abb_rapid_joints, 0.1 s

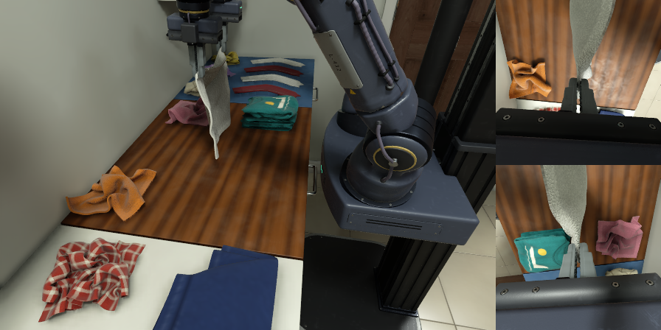R joints 23 44 75 79 -58 101 -43, 497 -147 1097, 5 0 -100, 100 0 5, 4. L joints -12 34 27 74 -33 86 -49, 496 57 1098, 6 0 -100, -100 0 -6, 4. Torso joints 503. Base. Camera 229 719 1349, 18 -78 -61, -98 -21 -3
T_ROB_R: MoveAbsJ [22.8,44.3,75.3,78.5,-58.2,101.0,-43.1], vmax, fine, tool0;
T_ROB_R: g_MoveTo 4.4;
T_ROB_L: MoveAbsJ [-12.1,33.9,26.5,74.0,-32.8,85.8,-48.9], vmax, fine, tool0;
T_ROB_L: g_MoveTo 4.1;
Set_torso [502.9];
Set_base [0.0,0.0,0.0];

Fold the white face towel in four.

T_ROB_R: MoveAbsJ [22.8,44.4,75.3,78.4,-58.1,101.1,-43.3], vmax, fine, tool0;
T_ROB_R: g_MoveTo 3.0;
T_ROB_L: MoveAbsJ [-12.1,34.0,26.5,73.9,-32.7,86.0,-48.9], vmax, fine, tool0;
T_ROB_L: g_MoveTo 0.0;
Set_base [-0.1,0.0,0.0];
